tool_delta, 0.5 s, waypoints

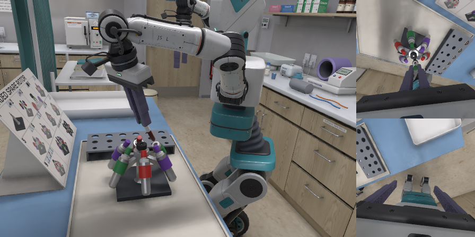R 24 205 1198, 0 100 0, 26 0 97, 128. L -80 276 673, 24 94 25, -71 0 70, 15. Base. Camera 486, 2 37 93, 100 -6 0

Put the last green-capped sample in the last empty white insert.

R500500500 L503497509501500500486 B500500500
